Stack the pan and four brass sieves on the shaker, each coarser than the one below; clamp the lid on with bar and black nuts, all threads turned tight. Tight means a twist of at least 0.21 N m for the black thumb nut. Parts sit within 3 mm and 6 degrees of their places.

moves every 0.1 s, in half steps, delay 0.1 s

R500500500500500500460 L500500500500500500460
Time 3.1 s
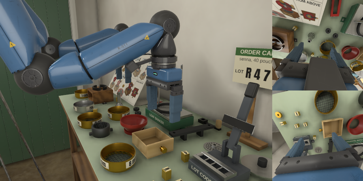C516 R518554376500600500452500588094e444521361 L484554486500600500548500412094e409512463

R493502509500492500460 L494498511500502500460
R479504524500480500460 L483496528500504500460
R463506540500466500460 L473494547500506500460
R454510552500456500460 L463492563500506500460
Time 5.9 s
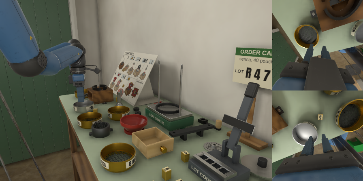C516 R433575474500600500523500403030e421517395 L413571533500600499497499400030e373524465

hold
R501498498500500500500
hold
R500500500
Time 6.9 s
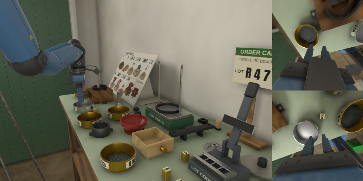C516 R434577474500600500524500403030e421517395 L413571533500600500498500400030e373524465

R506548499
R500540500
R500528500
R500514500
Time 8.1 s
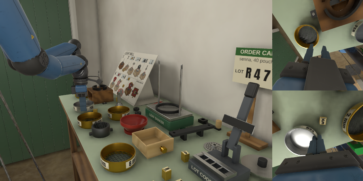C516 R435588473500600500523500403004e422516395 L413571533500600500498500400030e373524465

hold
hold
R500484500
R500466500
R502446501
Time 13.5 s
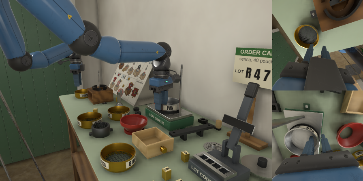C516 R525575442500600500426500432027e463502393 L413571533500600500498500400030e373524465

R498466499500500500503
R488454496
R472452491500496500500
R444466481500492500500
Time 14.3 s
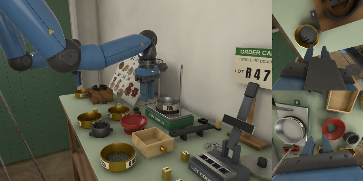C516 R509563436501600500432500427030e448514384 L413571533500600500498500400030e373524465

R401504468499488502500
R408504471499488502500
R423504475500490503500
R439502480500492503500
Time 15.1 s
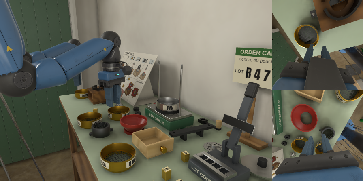C516 R478564426500600500442500418030e426524368 L413570533500600500498500400030e373524465

hold
hold
R500492500e502492501 L500492500e500492500
R500482500e502482501 L500482500e500482500
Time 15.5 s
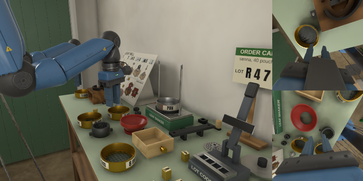C516 R478564426500600500443500418030e426524368 L413570533500600500498500400030e373524465

R500480500e500480500 L500480500e500480500
Re500488500 L500490500e498488499
R498498499
hold
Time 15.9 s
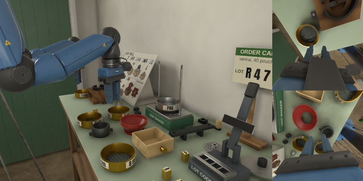C516 R478561426500600500443500418030e426521368 L413567533500600500498500400030e373521465

L500498500
hold
L500500500
L501518498
L504536498
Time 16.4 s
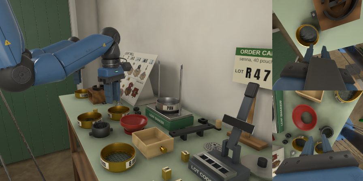C516 R478561426500600500443500418030e426521368 L413568533500600500498500400030e373521465

L506542499
L504538501
L502522501
L500506500
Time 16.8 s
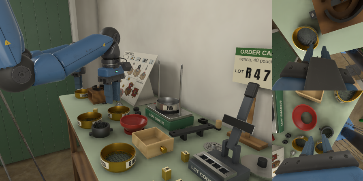C516 R478561426500600500443500418030e426521368 L414576533500600500497499400030e373521465

hold
hold
hold
L500500500
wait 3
L504514498
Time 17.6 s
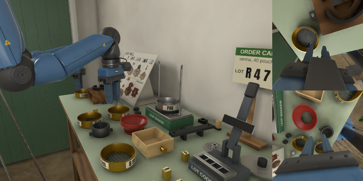C516 R478561426500600500443500418030e426521368 L414577533500600500497500400030e373521465

L508528499
L506536499
L503540500
L502534501
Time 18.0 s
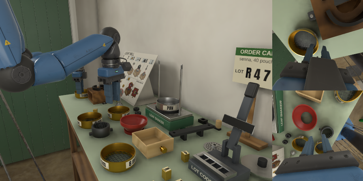C516 R478561426500600500443500418030e426521368 L415583533500600500498500400030e373521465

L500524500
hold
L500502500
L500500500
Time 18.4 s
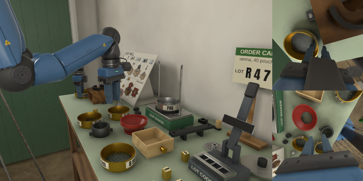C516 R478561426500600500443500418030e426521368 L415588533500600500497500400030e373521466

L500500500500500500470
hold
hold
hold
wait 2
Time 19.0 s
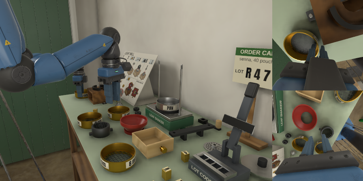C516 R478561426500600500443500418030e426521368 L415588533500600500497500400005e373521466

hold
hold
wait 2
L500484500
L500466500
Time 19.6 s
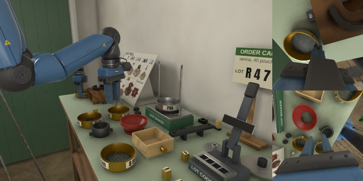C516 R478561426500600500443500418030e426521368 L415587533500600499497499400004e373521466

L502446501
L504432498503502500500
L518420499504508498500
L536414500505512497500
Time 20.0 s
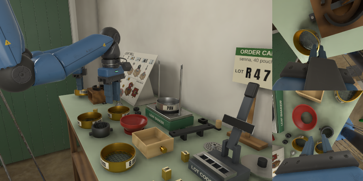C516 R478561426500600500443500418030e426521368 L417572533501600501495501400007e373521465

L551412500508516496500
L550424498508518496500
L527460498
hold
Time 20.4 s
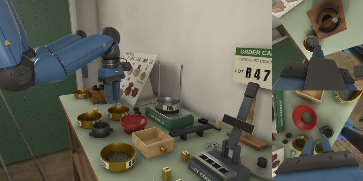C516 R478561426500600500443500418030e426521368 L426557533504600506485507401000e377520468

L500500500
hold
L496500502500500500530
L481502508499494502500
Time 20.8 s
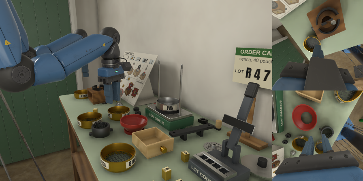C516 R477561426500600500443500418030e426521368 L426557533504600506485506401000e377520468

L462504516496486502500
L446508523493480502500
L439508529493478502500
L445506525495482503500
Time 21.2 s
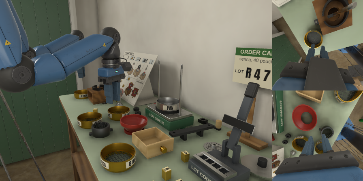C516 R478561426500600500443500418030e426521367 L415559538502600502498502400030e375520470

L457504519495486503500
L477502513498492503500
hold
hold
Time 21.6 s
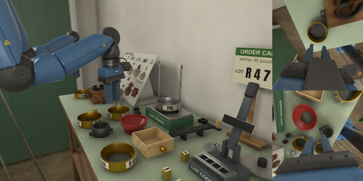C516 R478561426500600500443500418030e426521368 L409559541500600500505500400030e374519472

hold
B500499500
L498500499 B504491499
B510478498
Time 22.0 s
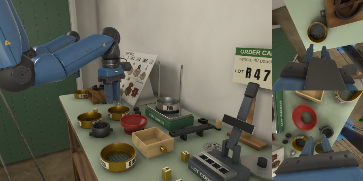C516 R478561425501600500443500418030e427521367 L410560540500600500504500400030e376519471

B516464497
B519455497
B519454497
B517460497
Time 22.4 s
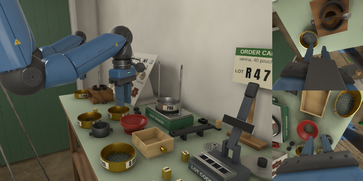C516 R492561414500600500442500418030e438521358 L424560529500600500504500400030e387519462

B512473497
B505489499
hold
hold
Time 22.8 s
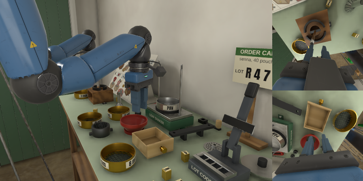C516 R501561406500600500442500419030e448521349 L435559521499600500503500400030e398519453

hold
hold
hold
hold
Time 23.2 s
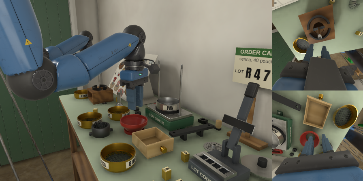C516 R500561407500600500442500419030e448521349 L433560523500600500503500400030e397519454

hold
hold
hold
L484512508500496500500
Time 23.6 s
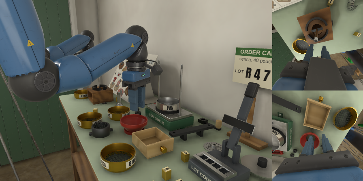C516 R500561407500600500442500419030e448521349 L434560523500600500503500400030e398519454

L471522511500490500500
L458534515500486500500
L447542519500484500500
L447548522500482500500
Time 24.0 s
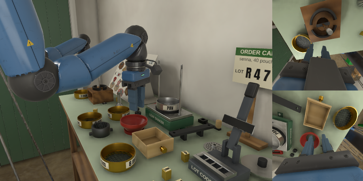C516 R500561406500600500442500419030e448521349 L425567526500600500513500401030e395520453

L457548522500482500500
L472542519501486498500
L486532514501492498500
L497518508500496500500
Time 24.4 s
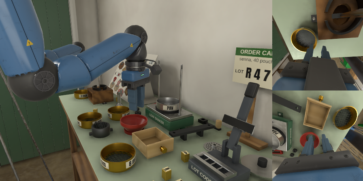C516 R500561407500600500442500419030e448521349 L418576530501600500523499403030e393520454

hold
hold
hold
hold
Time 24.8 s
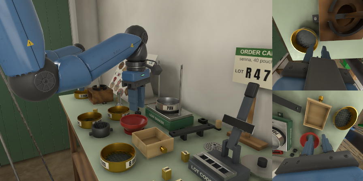C516 R500561407500600500442500419030e448521349 L418577530500600500524499403030e393520455

hold
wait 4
L501498498
hold
hold
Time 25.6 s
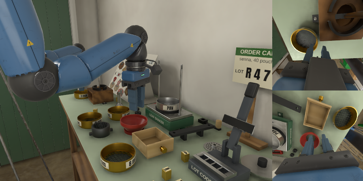C516 R500561407500600500442500419030e448521349 L419577530500600500524499403030e393520454

hold
L499514502502500501500
L499530502
L499538502
L499540502
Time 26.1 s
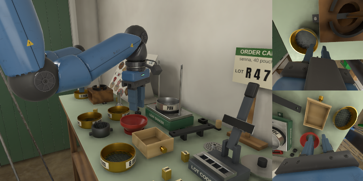C516 R500561407500600500442500419030e448521349 L418581530500600500524500403030e394520455

L500534500
L500524500
L500510500
L500502500
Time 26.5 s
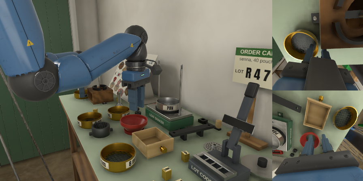C516 R500561407500600500442500419030e448521349 L418588531500600500524500403030e394519455

hold
L500500500500500500470
hold
hold
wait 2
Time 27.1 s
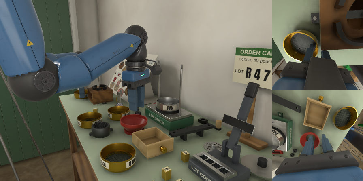C516 R500561407500600500442500419030e448521349 L418588531500600500524500403017e394519455

hold
hold
hold
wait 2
L500482500
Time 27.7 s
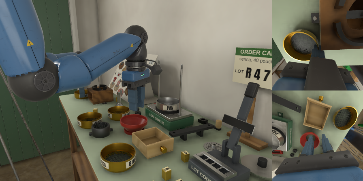C516 R500561407500600500442500419030e448521349 L418588531500600500523500403004e394519455

L500462500
L500442500
L504428501503502500500
L516414502506506499500
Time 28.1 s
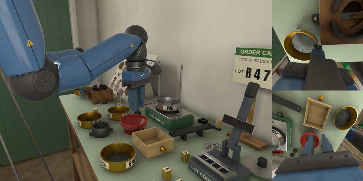C516 R500561407500600500442500419030e448521349 L419578531500600501523501403004e394520454

L529404502507510498500
L546402500508514496500
L557406499511518496500
L568412495514520496500
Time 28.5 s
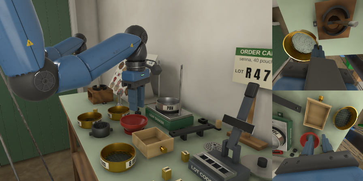C516 R500561407500600500442500419030e448521349 L426558531502600507515506401004e396519456

L574420490515520494500
L582432483513520493500
L588440475512522494500
L593452469511522496500
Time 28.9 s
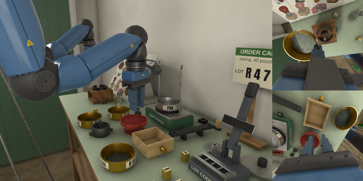C516 R500561407500600500442500419030e448521349 L443541528508598516500516401004e402518457

L595462463511522496500
L596468456508522496500
L595472450505520497500
L594474449505520497500
